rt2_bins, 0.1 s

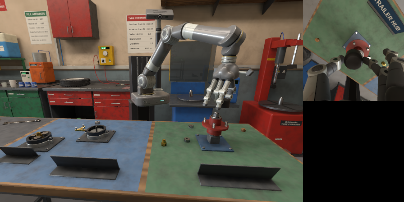R 653 189 1082, 0 1 -100, 23 -97 -1, 49, tips 0 -37 176, 30 94 176, 0 35 178, -30 100 174. Base. Camera 1141 -370 1261, -90 34 -26, 36 93 -1

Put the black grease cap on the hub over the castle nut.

0 125 122 125 128 128 128 197 128 128 128 128 128 128 128 128 128 128 127 129 128 128 128
